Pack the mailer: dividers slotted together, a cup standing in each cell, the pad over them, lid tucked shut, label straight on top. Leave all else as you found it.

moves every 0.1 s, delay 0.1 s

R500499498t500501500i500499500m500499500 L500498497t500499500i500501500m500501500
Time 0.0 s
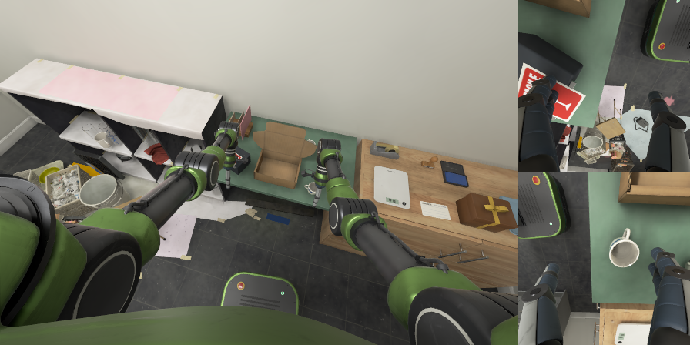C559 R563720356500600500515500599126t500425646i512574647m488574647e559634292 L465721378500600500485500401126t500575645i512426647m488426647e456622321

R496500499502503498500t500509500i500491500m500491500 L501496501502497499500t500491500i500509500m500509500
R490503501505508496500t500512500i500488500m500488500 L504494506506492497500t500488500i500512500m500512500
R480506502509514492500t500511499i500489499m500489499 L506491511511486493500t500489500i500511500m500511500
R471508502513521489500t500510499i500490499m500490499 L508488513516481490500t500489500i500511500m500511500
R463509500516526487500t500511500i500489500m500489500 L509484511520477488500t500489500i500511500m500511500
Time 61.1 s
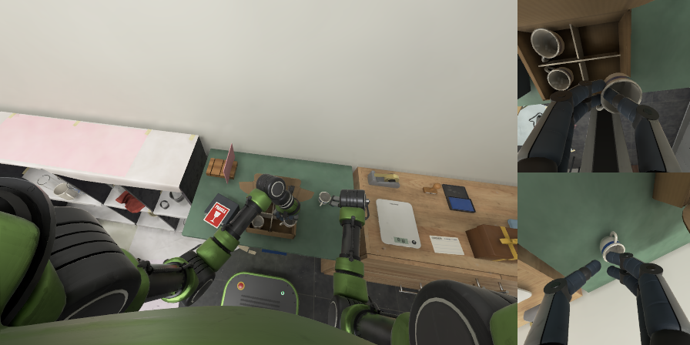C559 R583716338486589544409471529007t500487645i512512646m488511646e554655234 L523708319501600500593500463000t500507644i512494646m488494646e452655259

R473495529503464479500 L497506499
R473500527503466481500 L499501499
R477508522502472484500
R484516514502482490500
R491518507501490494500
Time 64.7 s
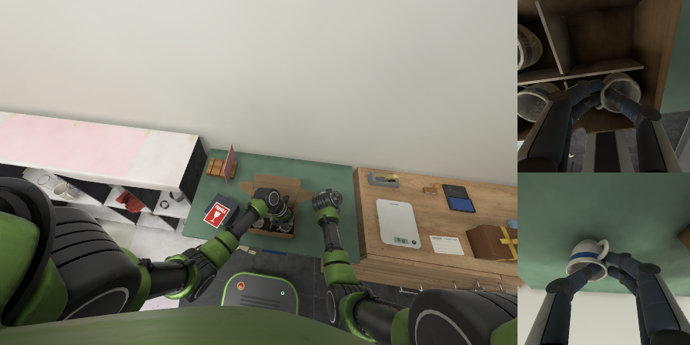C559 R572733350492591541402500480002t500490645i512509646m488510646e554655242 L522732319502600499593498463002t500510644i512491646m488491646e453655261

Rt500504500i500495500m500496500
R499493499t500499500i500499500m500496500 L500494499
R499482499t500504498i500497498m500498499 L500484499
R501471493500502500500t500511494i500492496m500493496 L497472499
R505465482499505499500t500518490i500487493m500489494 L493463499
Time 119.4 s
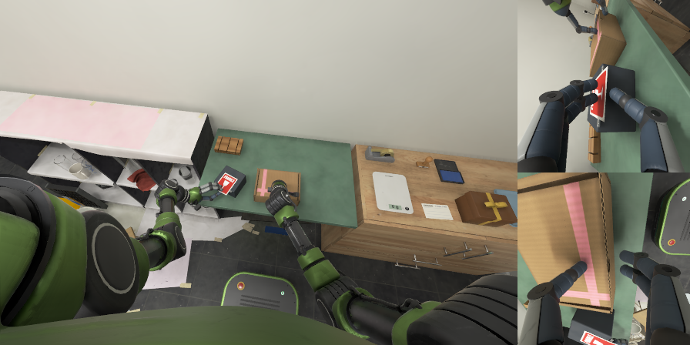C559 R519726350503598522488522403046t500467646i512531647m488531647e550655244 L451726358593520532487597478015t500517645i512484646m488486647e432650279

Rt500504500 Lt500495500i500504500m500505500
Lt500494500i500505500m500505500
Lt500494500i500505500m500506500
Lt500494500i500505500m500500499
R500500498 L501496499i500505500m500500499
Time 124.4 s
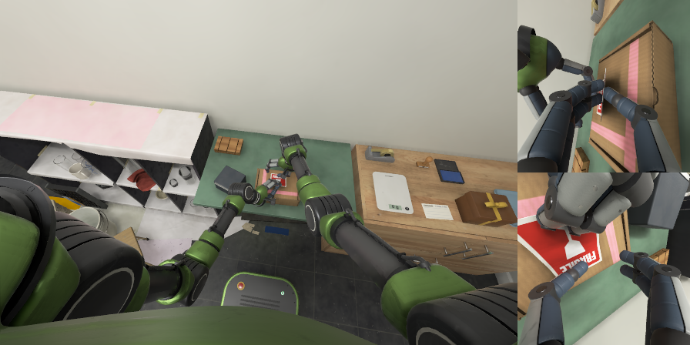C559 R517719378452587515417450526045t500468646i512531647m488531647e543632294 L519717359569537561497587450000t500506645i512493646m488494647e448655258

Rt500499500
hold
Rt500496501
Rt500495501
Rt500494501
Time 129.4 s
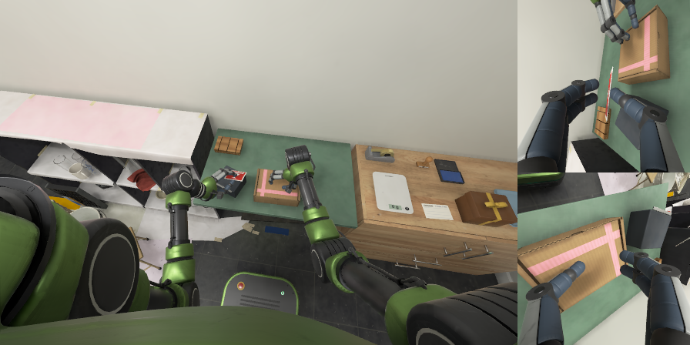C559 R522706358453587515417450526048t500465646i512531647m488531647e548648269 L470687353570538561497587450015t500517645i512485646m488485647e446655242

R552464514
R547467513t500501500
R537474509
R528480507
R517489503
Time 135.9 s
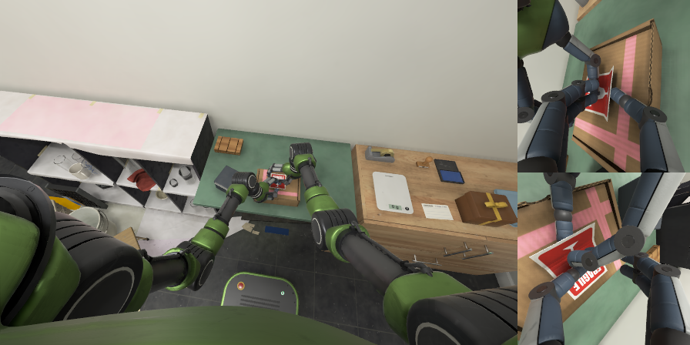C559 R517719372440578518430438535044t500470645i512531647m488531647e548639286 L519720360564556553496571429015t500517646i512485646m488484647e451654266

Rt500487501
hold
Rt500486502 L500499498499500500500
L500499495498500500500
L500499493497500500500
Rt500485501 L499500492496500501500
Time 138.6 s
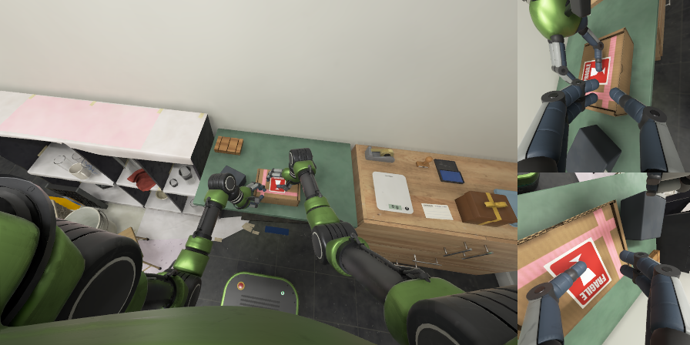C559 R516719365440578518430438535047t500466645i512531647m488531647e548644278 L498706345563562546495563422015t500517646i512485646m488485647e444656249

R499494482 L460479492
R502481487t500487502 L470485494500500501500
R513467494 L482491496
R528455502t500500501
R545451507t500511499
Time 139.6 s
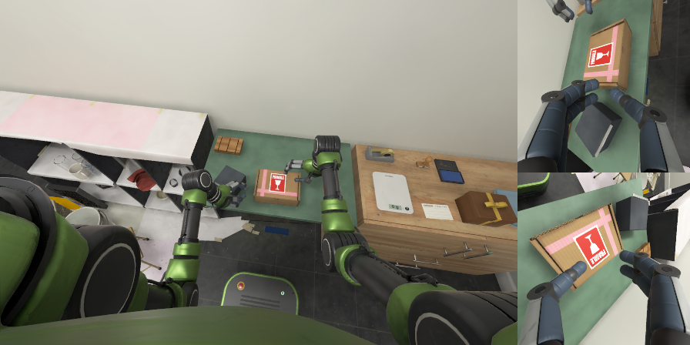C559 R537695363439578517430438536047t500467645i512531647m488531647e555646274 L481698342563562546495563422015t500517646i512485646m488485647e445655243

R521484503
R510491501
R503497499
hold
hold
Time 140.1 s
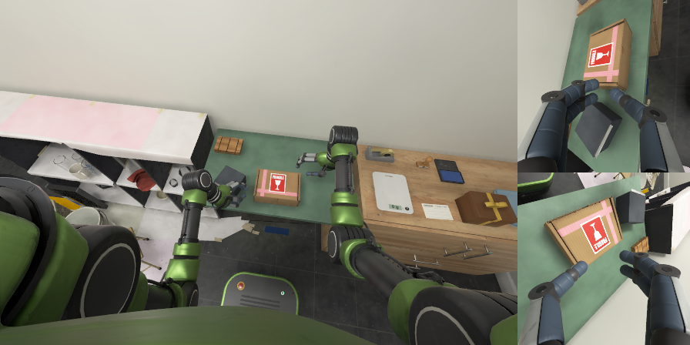C559 R546689365440578517430438536046t500468646i512531647m488531647e558645276 L481698342563562546495563422015t500517646i512485646m488485647e444655243

hold
hold
hold
hold
hold
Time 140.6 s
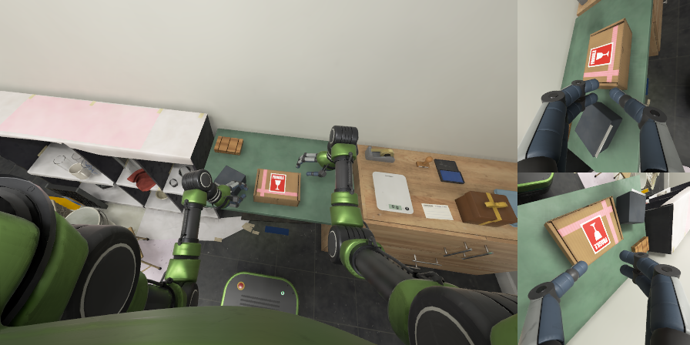C559 R546689365440578517430438536046t500468646i512531647m488531647e558645276 L481698342563562546495563422015t500517646i512485646m488484647e444655243

hold
hold
hold
hold
hold
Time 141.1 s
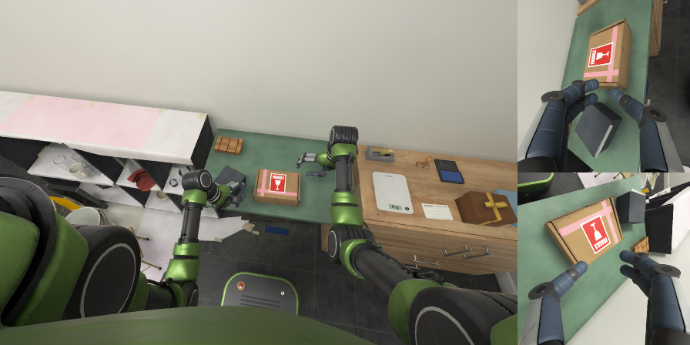C559 R546689365440578517430438536046t500468646i512531647m488531647e558645276 L481698342563562546495563422015t500517646i512485646m488484647e445655243

done
